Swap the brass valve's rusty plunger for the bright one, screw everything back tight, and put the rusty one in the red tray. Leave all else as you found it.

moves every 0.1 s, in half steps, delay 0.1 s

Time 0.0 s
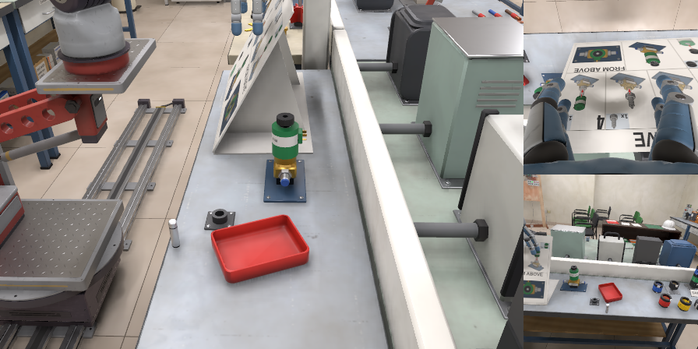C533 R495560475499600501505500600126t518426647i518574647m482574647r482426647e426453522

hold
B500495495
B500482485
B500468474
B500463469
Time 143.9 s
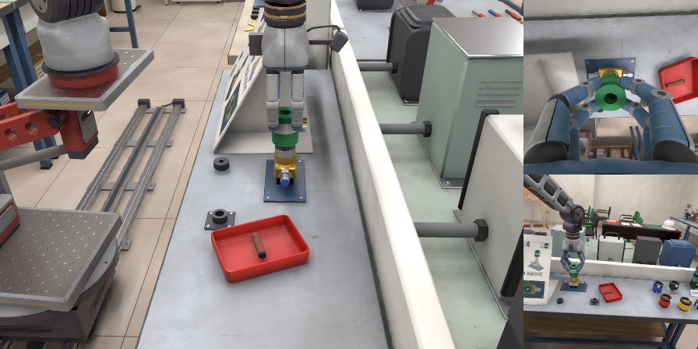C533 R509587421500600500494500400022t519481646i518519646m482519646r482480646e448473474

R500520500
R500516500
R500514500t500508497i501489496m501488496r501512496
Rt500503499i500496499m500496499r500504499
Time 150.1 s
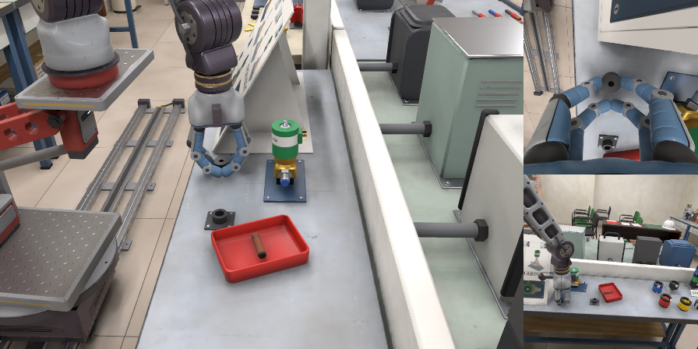C533 R481612428500600500599500512021t519482646i518520646m482506642r482494642e443473469

R500498500t500512496i500484495m500498500r500502500
R502482501500496500500t500511496i500485495m500499500r500501500
R502462501500488500500t500509497i500487496m500501500r500499500
R506440500500472500500t500507498i500489497m500503501r500497501
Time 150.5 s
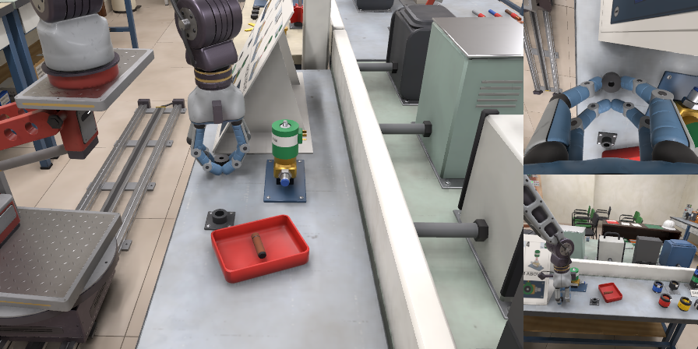C533 R481610428500600500599500514022t518482647i518520647m482507643r482493643e442472470

R514424497500454500500t500506498i500491498m500505502r500495502
R527416496499440502500t500505498i500492498m500505502r500495502
R542416492499432502500i500493498m500505501r500495501
R557424490500426500500m500503501r500497501
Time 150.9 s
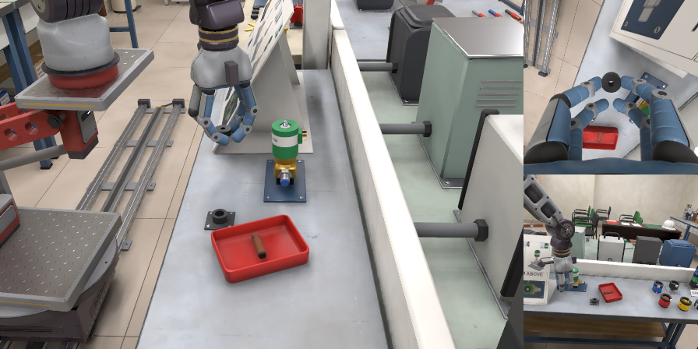C533 R486593428500600500587500549023t518482647i518521647m482511645r482489644e438466476

R569436488500420500500t500507498i500490497m500499500r500501500
R578452487499414502500t500510497i499485495m500494498r500506498
R582466487499408502500t500513495i499481492m500489495r500511495
R575484488500406500500t500512496i499482494m500492497r500508497
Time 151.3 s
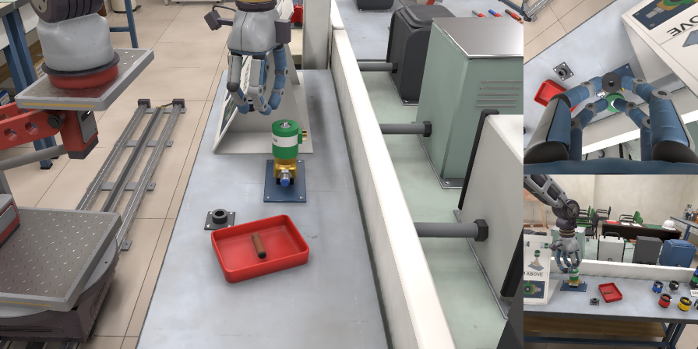C533 R501580425500600500541500591022t518482647i518520647m482510644r482490644e441466479

R563498488500408500500t500510496i499486495m500499499r500501499
R542510492500422500500t500508497i499488496m500503501r500497501
R520516497500440500500t500506498i499491497m500505502r500495502
R507512498501466498500i499492498m500505502r500495502
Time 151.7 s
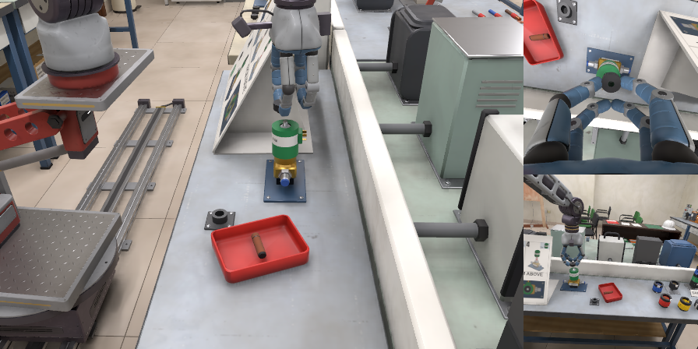C533 R513580423499600500480500598022t518482647i518520647m482508643r482492643e449473476

R503508499t500507498i499491497m500502501r500498501
R500504500498500499500t500508498i499489497m500499500r500501500
Rt500508497i499488496m500497499r500503499
Ri499488496m500498499r500502499
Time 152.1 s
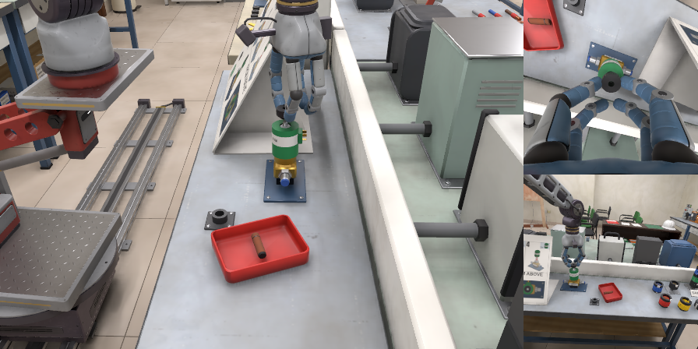C533 R513582423500600500470500595023t518482647i518520647m482511644r482489644e450474475

Rt500507497i499490497m500501500r500499500
Rt500505498i499492498m500503501r500497501
Ri499492497
Rt500508497i499488496m500499499r500501499
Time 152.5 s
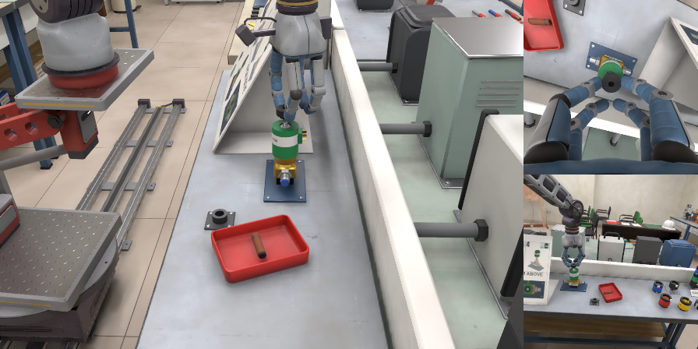C533 R513582423500600500471500596023t518482647i518521647m482511644r482489644e450473476

R498502499t500510496i498485495m500495498r500505498
R499504497t500512496i498484494m500493497r500507497
R501506498t500513495i498481493m500493497r500507497
R501508498i498481493m500495498r500505498
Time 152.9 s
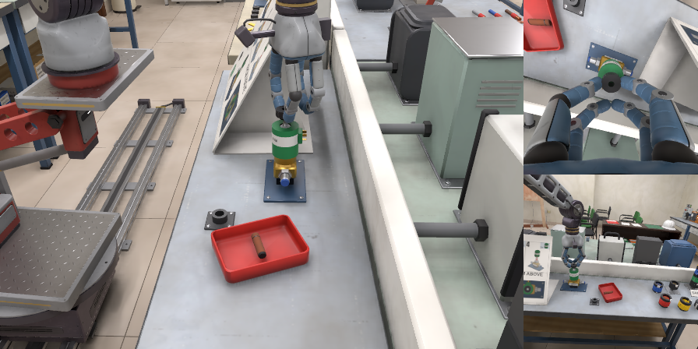C533 R513582422500600500471500596022t518482647i518520646m482507642r482493642e450474475

R500508500t500511496i498483494m500498499r500502499
R500508500t500510496i498485495m500499500r500501500
Rt500509497i498486496m500500501r500500501
R500502500i498486496m500501501r500499501
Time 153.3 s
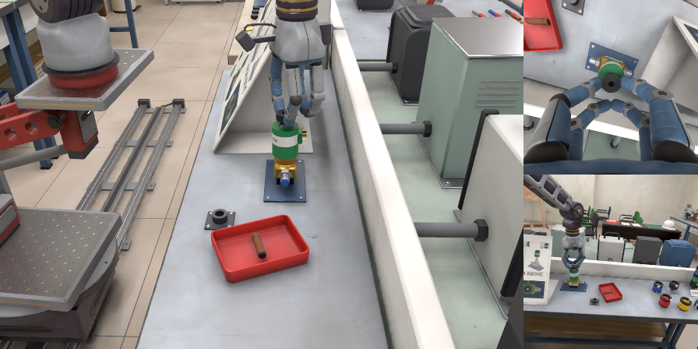C533 R513584422500600500471500596022t518482647i518520646m482507642r482493642e450474475

Ri498487496
Rt500508498i498489497m500502501r500498501
Rt500506499i498491498m500505502r500495502
Rt500505499i498493498m500506502r500494502
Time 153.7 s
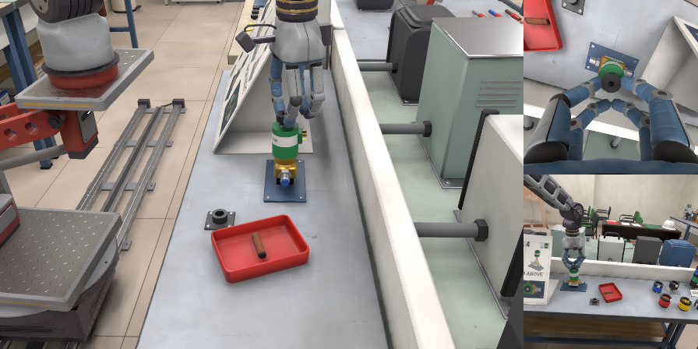C533 R513584422500600500471500596023t518482647i518520647m482508643r482492643e450474475

R500502500500504500500t500505498i498494498m500506501
R499502497500524500500t500504498i498495498m500504501r500496501
R500500496500548500500i498495499m500503501r500497501
R499500491502578501500t501505498i498494498m500500501r500499500
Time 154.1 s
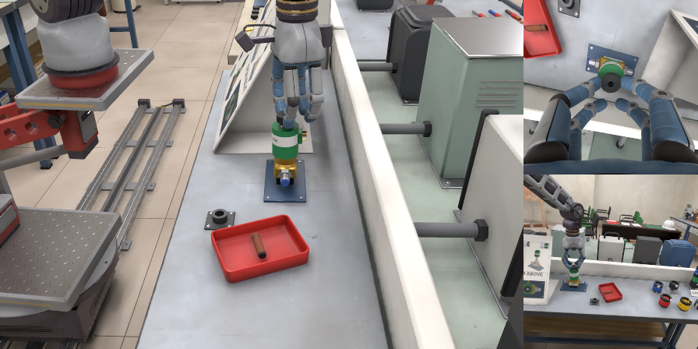C533 R513584422500600500483501599023t518481647i518520647m482514645r482486645e450474475

R497500486503602499500t501510497i498489497m500495498r500505498
R493500484501612498500t501514495i498485495m500489496r500511496
R491500486500612500500t500515494i498483493m500488494r500512495
R488500487500612500500t500513495i498484494m500493497r500507497
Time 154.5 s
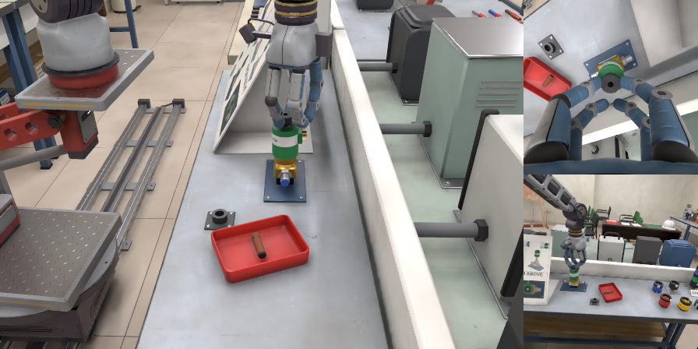C533 R513584419500600500555500584022t519482647i518519647m482509643r482491643e450475473

R487500491501614498500t500510496i498487495m500499500r500500501
R483500494501614498500t500508497i498489496m500503501r500497501
R482500497502614501500t500508498i498490497m500504502r500496502
R482500502502614501500t500507498i498491497r500496501
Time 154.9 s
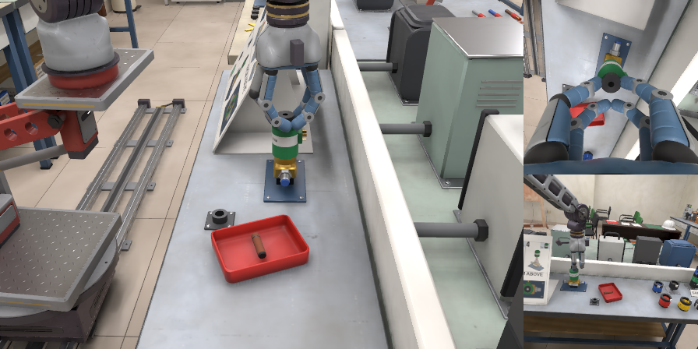C533 R509585417500600500599500513022t518482647i518520647m482508643r482492643e449475472

R483500504500612500500i498491497m500503501
R484500507501612498500t500506498i498491498
R487500510501612498500i498492498m500502501r500498501
R491500513500612500500i498492498
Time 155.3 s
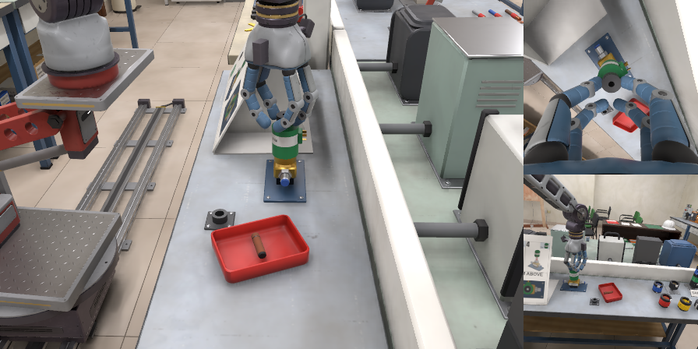C533 R506585418500600500575500434023t518482647i518521647m482511644r482489644e447473473

R492500514500614500500i498491497m500501500r500499500
R496500516501614498500i498491498
R498500516501612498500i498492498
R502500516502612501500t500507498i498490497m500499500r500501500
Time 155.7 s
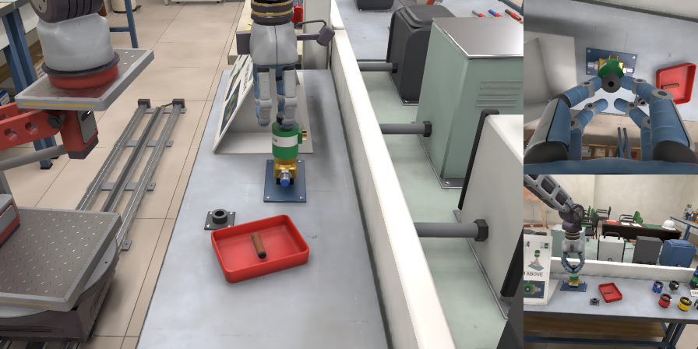C533 R505585421500600500500500400023t518482647i518520647m482512644r482488644e445471475

R505500515502614501500t500509497i498488496m500497499r500503499
R509500514500614500500i497487496m500496499r500504499
R512500513500614500500i497489496m500498499r500502499
R513500509501614498500t501508497i497491497m500501500r500499500
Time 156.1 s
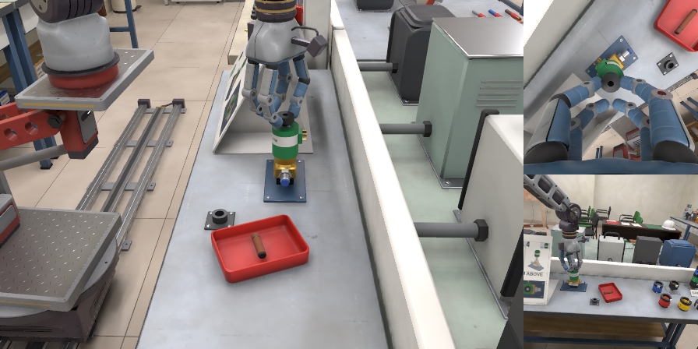C533 R506585425500600500424500435022t518481647i518520647m482509644r482490644e446471476

R515500506501610498500t501507498i497493498m500503501r500497501
R512500502500590500500t500506498i497494499m500504502r500496502
R508500501500564500500t500504499i498496499m500502501r500498501
R504500501500532500500t500502500i499498500m500499500r500501500
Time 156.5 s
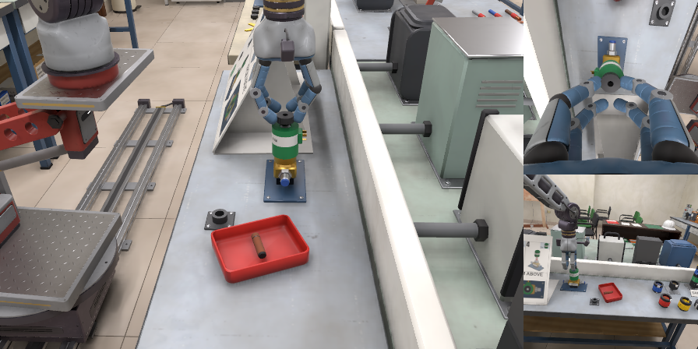C533 R509585426500600500400500502023t519481647i518520647m482512645r482488645e447471477

R499500502500502500500t500500499i500500499m500498499r500502499
R496500500500474500500t500500499i500501500m500499499r500501499
R492500499500450500500t500499499m500500499r500500499
R488500498500422500500i500501500m500501500r500499500
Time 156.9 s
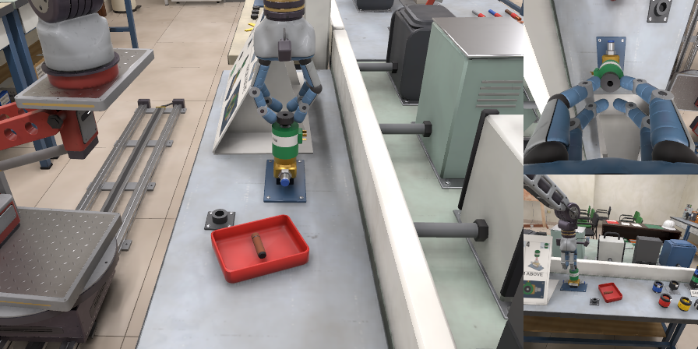C533 R509585426500600500400500497026t519479647i518521647m482511644r482489644e447471477

R484500496499400502500t500497500i500503500m500504500r500497500
R484500492499390502500t500494500i500507499m500510501r500491501
R485500488500388500500t500495500i500506500m500511502r500489502
R491500486500388500500t500498500i500503500m500510502r500490502
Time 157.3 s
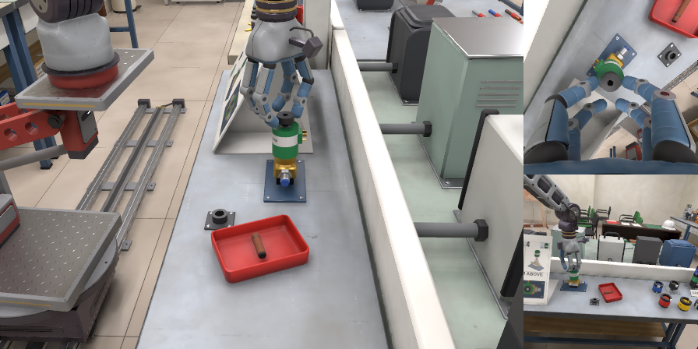C533 R506585425500600500429500429034t519475647i518525647m482516644r482484644e446470477

R493500484500388500500i500499500r500493502
R496500481499386502500m500504501
R499500480497386501500i500499500
R504500484500388500500
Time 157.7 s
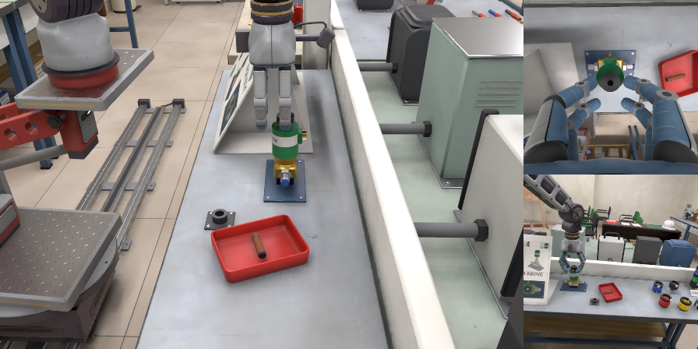C533 R504585421500600500507500400036t519474647i518526647m482524646r482476646e445471475

R508500486500388500500r500499500
R511500487500388500500
R513500488499388502500
R514500491499388502500
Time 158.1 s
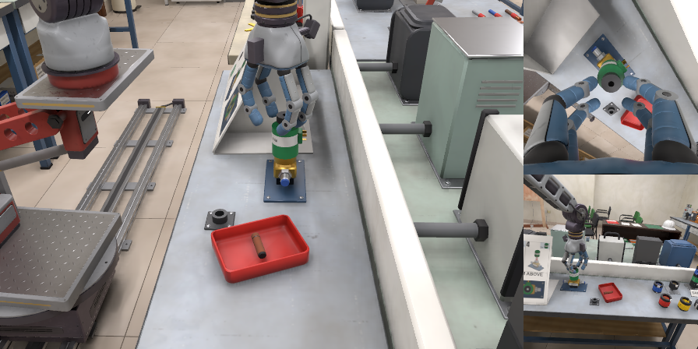C533 R506585418500600500579500439036t519474647i518526647m482525646r482475646e446473473

R517500496500388500500
R518500498500388500500
R518500503498388499500
R517500506498386499500
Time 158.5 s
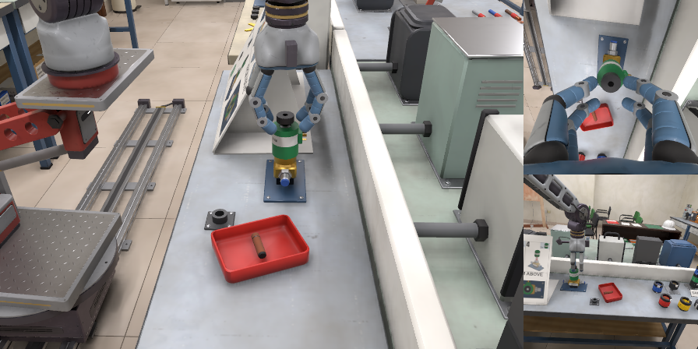C533 R510585417500600500598500519036t519474647i518526647m482525646r482475646e449475472

R513500509499386502500
R513500511499388502500
R511498515500388500500
R507500516500388500500
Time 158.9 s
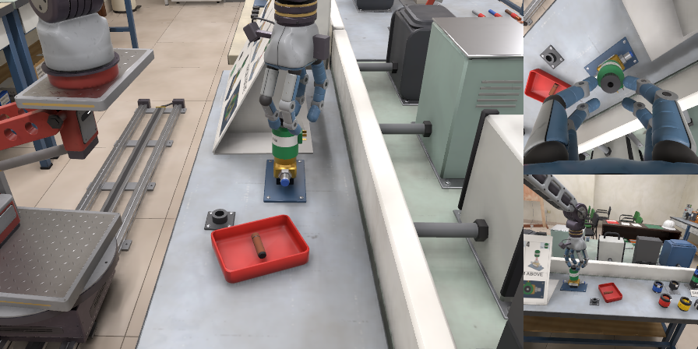C533 R513584419500600500550500587036t519474647i518526647m482525646r482475646e450476473

R502500516500392500500t500503499i500498500m500499500r500501500
R499500513500412500500t500506499i500495500m500496500r500505500
R498500510498436499500
R500500506500466500500t500504500i500495500m500496500r500505500
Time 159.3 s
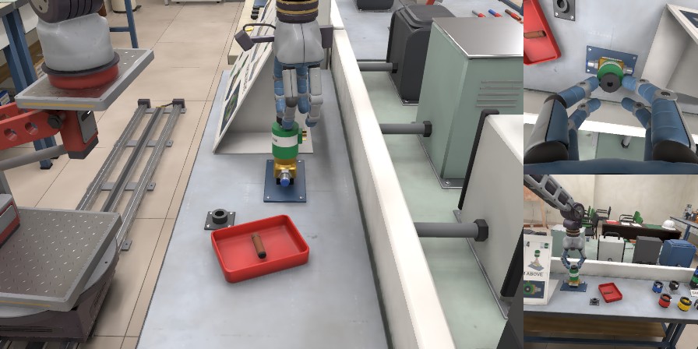C533 R513585422500600500480500598029t519478646i518523647m482523646r482477646e450475474

Rt500499500i500495500m500496500r500505500
Rm500496500
R500500500500500500500t500508497i500489496m500489496r500511496
Rt500518494i500477490m500479491r500521491
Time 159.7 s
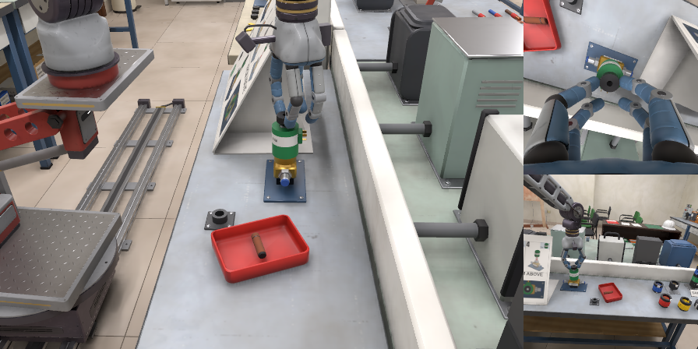C533 R513584423500600500471500596026t519478646i518519647m482519646r482482646e450474475

Rt499523490i500469484m500472485r500528485
R500500500500504500500m500479490r500521489
R500500500500510500500t500523490i500468484m500483492r500517491
R500500496500528500500
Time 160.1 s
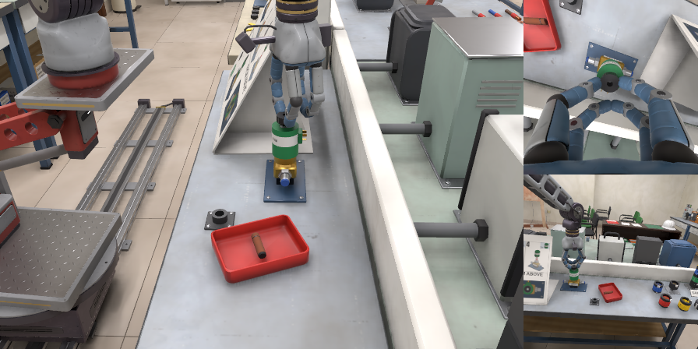C533 R513585423500600500472500596021t518481646i518518646m482506641r482495641e450474475

R501500492500550500500
R499500487500578500500
R498500484500600500500
R493500484500610500500t500521491i500470485m500485491r500516491
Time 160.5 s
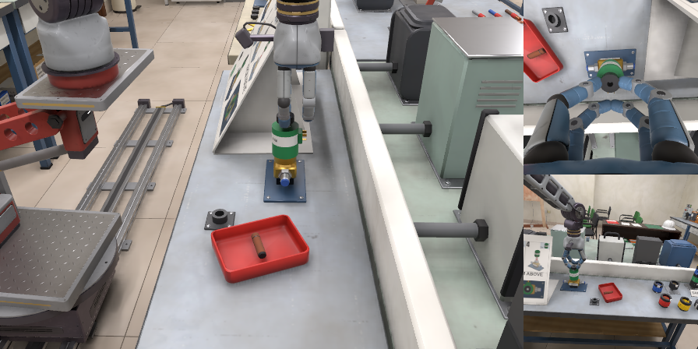C533 R513585420500600500518500598021t519481646i518518646m482505641r482495641e451475474

R491500486500612500500
R487500489501612498500i500471486m500486492r500515492
R485500490501612498500
R481500493500614500500
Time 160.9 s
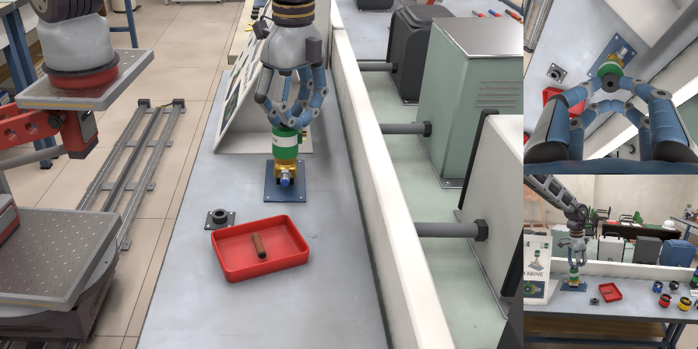C533 R511585417500600500586500552021t519481646i518518646m482505641r482495641e450476472

R482500497502614501500
R480500501503612499500
R481500504501612498500t500520492m500486493
R484500509500612500500t500519493i500471487r500514493
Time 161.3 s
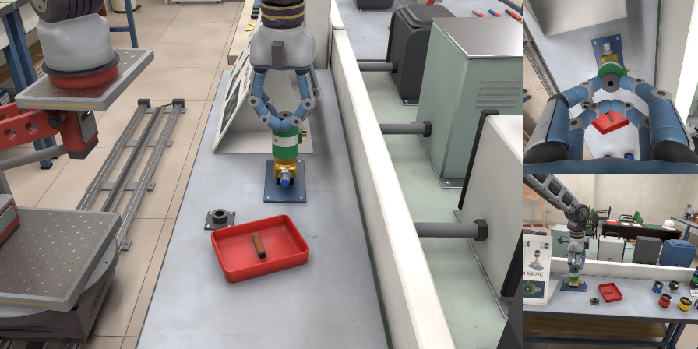C533 R507585417500600500595500469021t519482646i518519646m482505641r482495641e448474472

R487500512500612500500t500518493m500488494
R488500515500612500500i499472488r500513494
R492500516501612498500t500516493i499474489m500490495r500511495
R495500518501612498500t500515494i499476490m500492496r500509496
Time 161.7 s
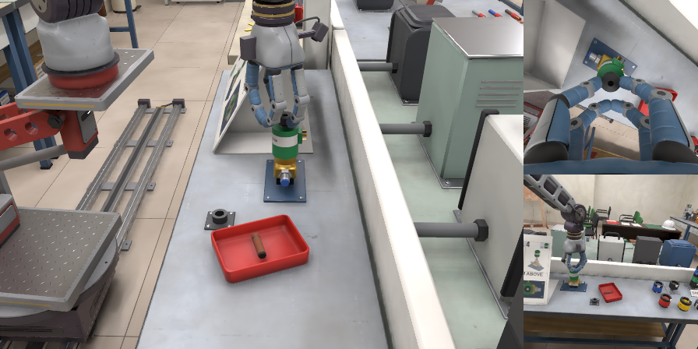C533 R505585419500600500540500408021t519482646i518519646m482505642r482495642e446472474

R497500518502612501500t500514495i499478491m500494497r500507497
R502500518502612501500t500513495i499479492m500495498
R506500517501612498500i499480492r500506497
R509500514501612498500t500512496i499480493m500495498r500505498
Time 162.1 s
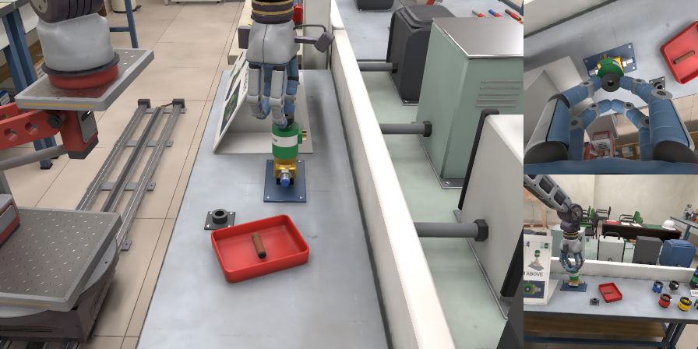C533 R505585423500600500457500410022t519481646i518519646m482506642r482494642e445471476

R513500511500612500500i499481493m500496498
R515500510500612500500i499482493r500504498
R517500506501610498500t500512496i499483494m500497499r500503499
R514500503501590498500t500510496i499484494m500498499r500502499
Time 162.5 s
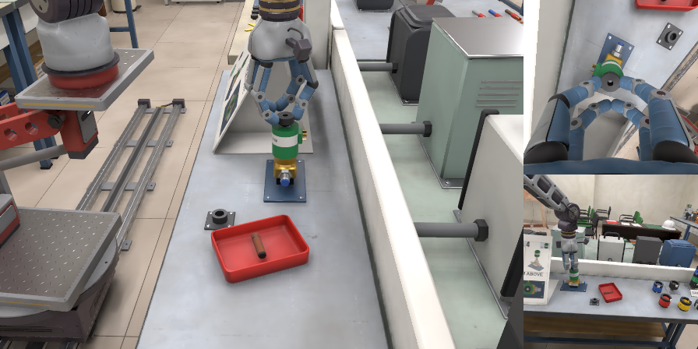C533 R508585426500600500404500472022t519481647i518519647m482507642r482494642e446471477

R508500501500564500500t500508497i499488496m500499499r500501499
R504500500500532500500t500503499i500496499m500499500r500501500
R500500500502502501500t500501500i500501500m500499500r500501500
R496500500500474500500t500499500m500501500r500499500
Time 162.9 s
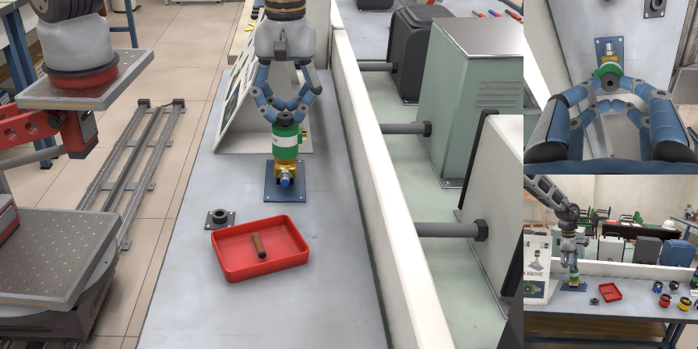C533 R509585426500600500401500510024t519480647i518519647m482507642r482493643e448471477

R491502501500450500500i500501500
R488500498500422500500t500499500i500501500m500501500r500499500
R485500494499398502500t500498500i500503500m500503500r500497500
R485500490499390502500t500494500i500507500m500511502r500489502
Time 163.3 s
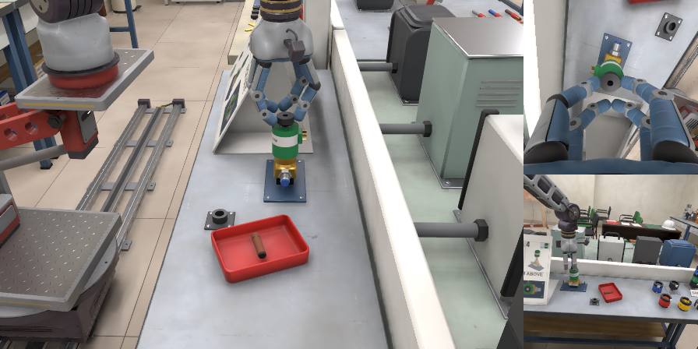C533 R507585426500600500406500465027t519478647i518521647m482508642r482492643e447471477

R487500489500388500500i500505500m500514503r500486503
R491500486500388500500t499497500i500503500m500513503r500487503
R493500484500388500500t499501500m500509502r500491502
R496502483500386500500r500495501
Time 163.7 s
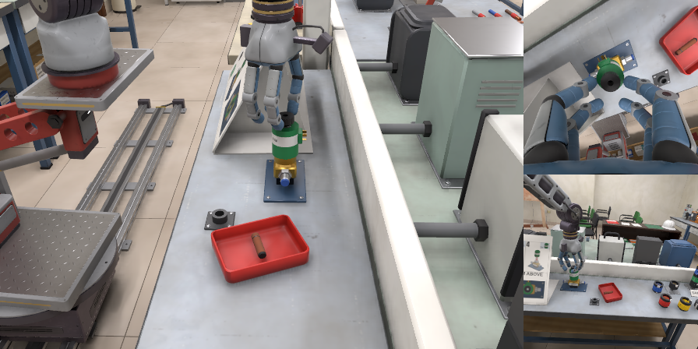C533 R505585423500600500464500407037t519473647i518526647m482521645r482479646e445471476

R498500482498386499500i500499500m500503501r500497501
R505500482497388501500
R508498484499388502500
R509500487499388502500r500499500
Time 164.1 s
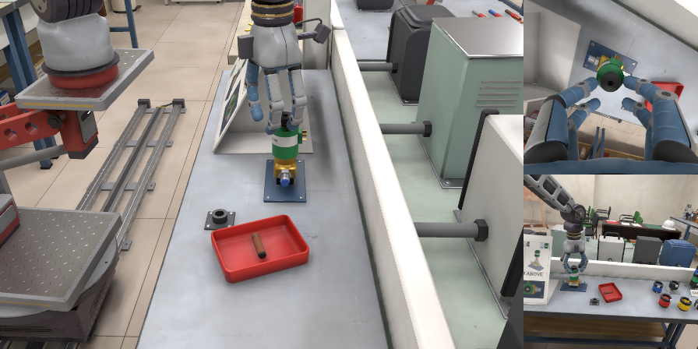C533 R505585419500600500547500412035t518475647i518526647m482525646r482475647e446472474

R511500489500388500500
R516500493500388500500
R517500494500388500500
R518500498499388502500
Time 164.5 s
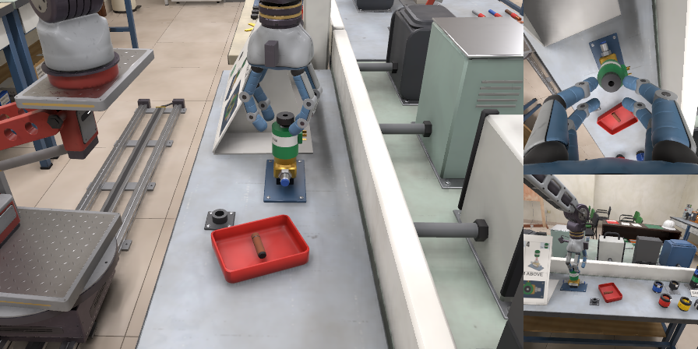C533 R508585417500600500597500477035t518475647i518525647m482525647r482475647e447474472

R518500503499388502500
R517500506500386500500
R514500508498388499500
R513500511498388499500
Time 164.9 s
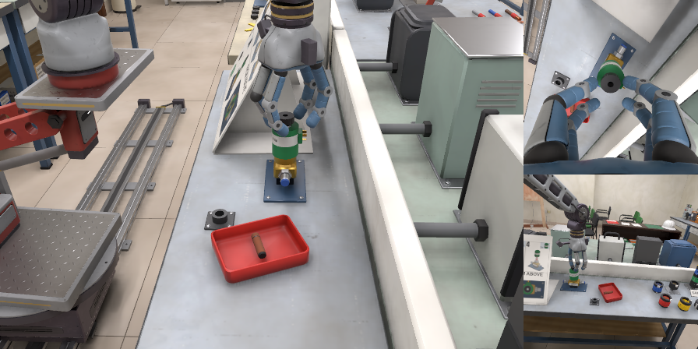C533 R511585418500600500581500558035t518475647i518525647m482525647r482475647e450476472

R511500515500388500500
R506500517499388502500
R502500518499392502500t500503500i500497500m500498500r500502500
R501500513500412500500t500506500i500494500m500495500r500505500
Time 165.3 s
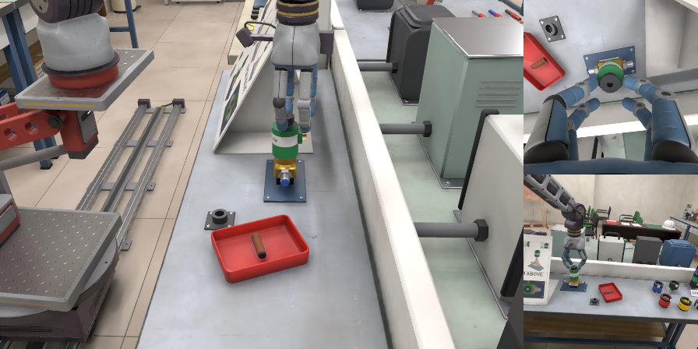C533 R513585421500600500510500599035t518475647i518525647m482525647r482475647e451475474

R499500508500436500500
R498500506500464500500t500506500i500494500m500495500r500505500
Rt500501500i500499500m500495500r500505500
Rt500510496i500487495m500489496r500511496
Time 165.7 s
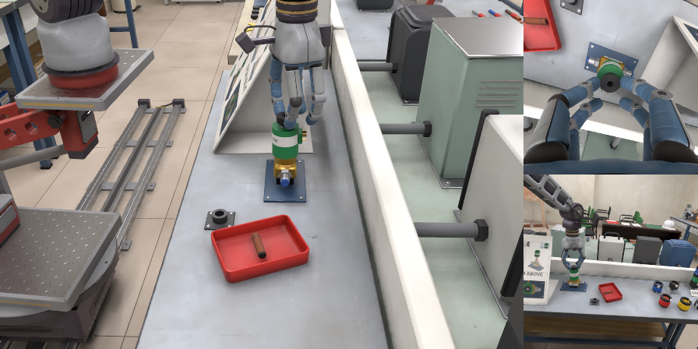C533 R513585423500600500470500595025t518479648i518520647m482520647r482480647e450474475

Rt500518492i500476489m500479490r500522490
Rt500523490i500470485m500475487r500526487
R500500500500504500500i500471486m500482491r500518491
R500500500500510500500t500523490i500470486r500513494
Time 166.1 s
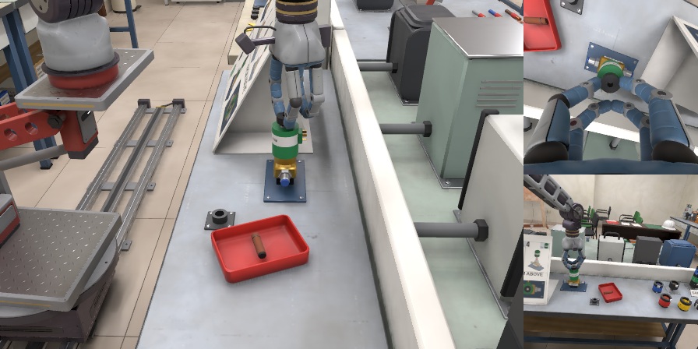C533 R513585422500600500471500596022t518481647i518519646m482506640r482495641e450474475

R501498496500528500500t500522491i500472487m500488495r500512495
R503498493500550500500t500521491i500473488m500489495r500511495
R500500489500578500500t500520492i500474489m500490496r500510496
R498500484501602498500t500518493i500476490m500492497r500508496
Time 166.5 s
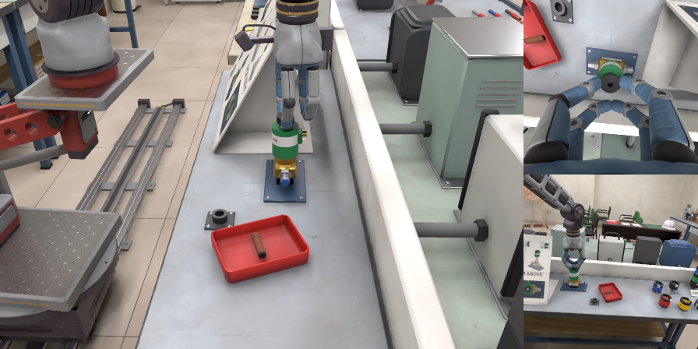C533 R513585421500600500498500600022t518481647i518518646m482506641r482495641e451475474

R496500483501612498500t500517493i500478491m500493497r500507497
R493500484500614500500t500516494i500479492m500494498r500505498
R490500487502612501500t500515495i500480493m500496499r500504499
R487500491501612498500t500514495i500481493m500497499r500503499
